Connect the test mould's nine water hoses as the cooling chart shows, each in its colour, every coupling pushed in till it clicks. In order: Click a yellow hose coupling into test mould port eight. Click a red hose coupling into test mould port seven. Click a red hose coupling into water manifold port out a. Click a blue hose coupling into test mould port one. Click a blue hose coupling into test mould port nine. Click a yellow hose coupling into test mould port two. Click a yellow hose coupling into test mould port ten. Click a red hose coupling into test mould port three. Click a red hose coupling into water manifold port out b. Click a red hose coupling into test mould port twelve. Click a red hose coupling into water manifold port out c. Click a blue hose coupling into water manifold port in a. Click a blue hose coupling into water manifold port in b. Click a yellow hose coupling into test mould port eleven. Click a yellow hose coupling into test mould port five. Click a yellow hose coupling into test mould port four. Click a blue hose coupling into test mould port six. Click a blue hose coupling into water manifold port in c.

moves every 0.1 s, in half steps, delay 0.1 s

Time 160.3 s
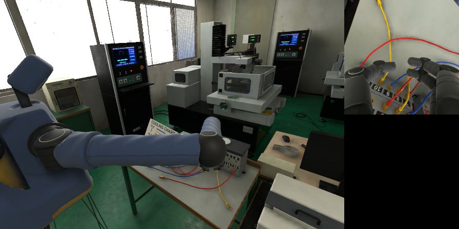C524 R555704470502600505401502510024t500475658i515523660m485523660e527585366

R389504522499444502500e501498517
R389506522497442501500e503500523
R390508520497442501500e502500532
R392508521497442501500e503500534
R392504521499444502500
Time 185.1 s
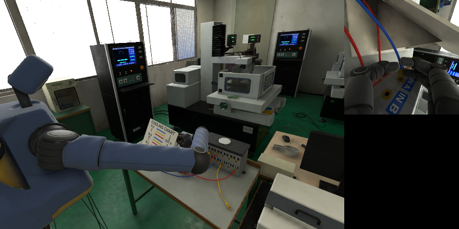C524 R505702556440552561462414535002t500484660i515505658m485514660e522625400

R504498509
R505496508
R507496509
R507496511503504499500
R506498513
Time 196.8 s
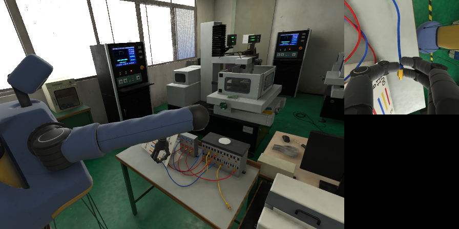C524 R471704499481598493413480454003t500485659i515506661m485514660e523579416

R594460449493564524500t500509495m500492496
R600460469497564524500i500492495
R600470504500564523500t500510495i500491495m500491496e505518410
R596480539501564522500t500511494e502524450
R585486568505562519500m500490495e498532476
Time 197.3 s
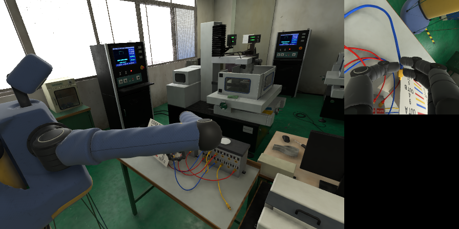C524 R496695493461592508409460509002t500485659i515505661m485514661e528581383

R578492580508558519500t500512493i500490494
R571498584510554515500m500489495
R566502589511550513500t500513492m500489494
R556508594510544511500i500489493m500488494e501544526
R541520599509536508500t500514492e499542544
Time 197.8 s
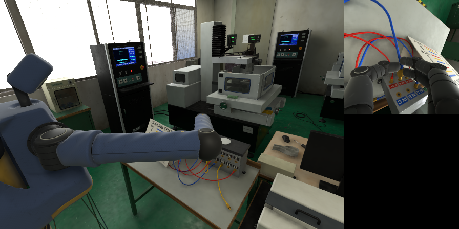C524 R516694514456583534431445547001t500485659i515505661m485514661e528591381

R521532606508522502500t500514491i500488493e495540567
R500536605t500515491m500487493
R472526593
R451512573t500516490i500487492m500486493
R450500549
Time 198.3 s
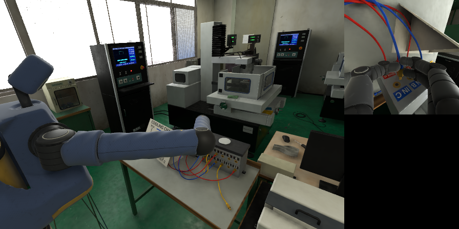C524 R519702540459581542440441554001t500486660i515504661m485514661e527599399

R462496528
R480496514
hold
hold
hold
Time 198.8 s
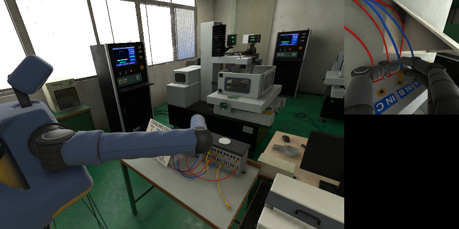C524 R512702545459581543439441553001t500486660i515504661m485514661e526601404

hold
hold
hold
R502496501497498501500
R505494503493496503500
R505494508493496503500
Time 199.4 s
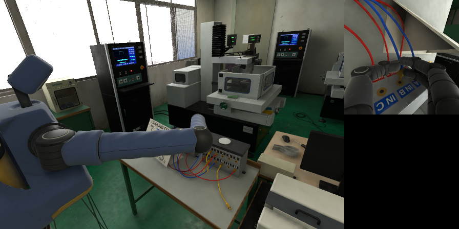C524 R513702546459581541439442553001t500486660i515504661m485514661e526601405

R503494507493496503500
R500496504
R502496504
R501498503
R501496503
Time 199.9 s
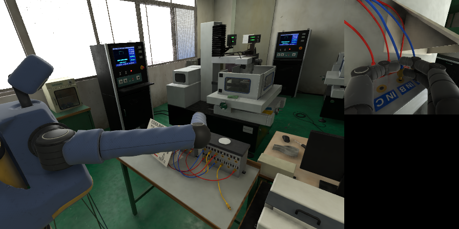C524 R514701547456582538439442554001t500486660i515504661m485514661e525599411

R501496505
R504496509
R504496509
R505496510
R507496511
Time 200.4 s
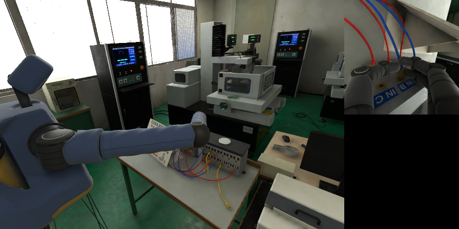C524 R516701548456582537439442554001t500486660i515504661m485514661e524599413

R509498512e493498519
R509496512e495494520
R512496514
R511496516
R511496516
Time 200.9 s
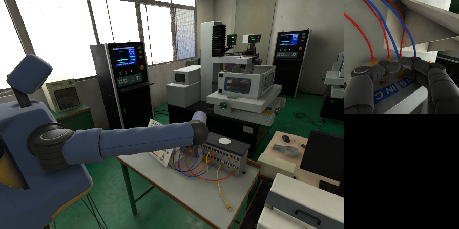C524 R517701550456582537439442554000t500486660i515504661m485514661e523598416

R515496518
R499498502500500500500
hold
hold
R499496502501500498500
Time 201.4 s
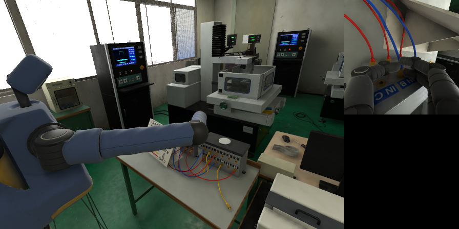C524 R517702550455582537439442554000t500486660i515503661m485514661e523599416

hold
hold
R496496500
R495496497
R495496497
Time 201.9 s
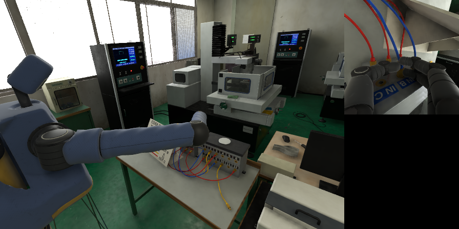C524 R517701550456582537439442554000t500486660i515503661m485514661e524599415

hold
hold
Rt500514491i500490493m500488493
Rt500505495i500502497m500496496
Rt500494499i500515499m500506498
Rt500490501i500517499m500509499
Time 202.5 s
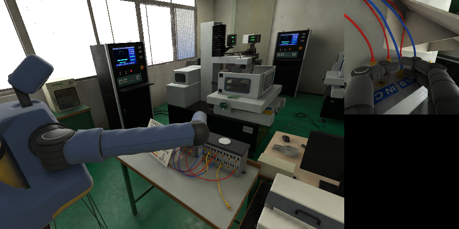C524 R517701550456582537439442554002t500485659i515506661m485514660e524598415

Rt500488502i500517500m500510500
Rt500493500i500509500m500506501
Rt500498498
hold
hold
Rt500501500
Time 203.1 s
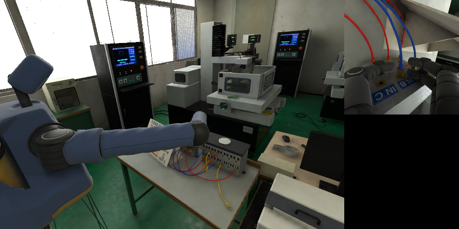C524 R517701550456582537439442554026t500475658i515523660m485523660e524598415

R494494494
R494488487
R500476481
R510464480
R519448476
R527432470500500500500
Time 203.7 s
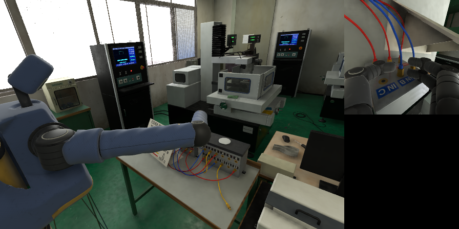C524 R517697546456582537439442554025t500476658i515523660m485523660e525596411

R529416464499500495500
R522408464493502484500e505434475
R511408469488500477500e500420493
R501410482484498472500
R496416495480494472500
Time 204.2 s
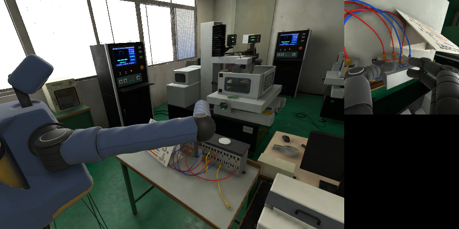C524 R524677538465587535434450557025t500476658i515523660m485523660e526582402

R491420507479488473500
R487428513478480475500i500499500e469410586
R485436517478476478500e461404593
R484444519480474479500e452398592
R485448517482474480500e446402589
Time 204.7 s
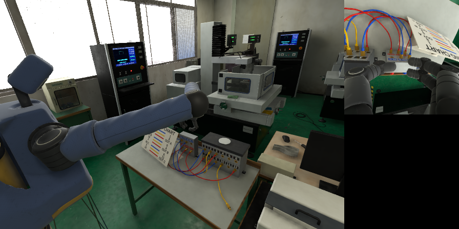C524 R523658538482597517419476553025t500476658i515523660m485523660e521559416

R487452513484476481500e447418580
R488460512486478485500e454442568
R492474509490484489500
R495486504494492494500
hold
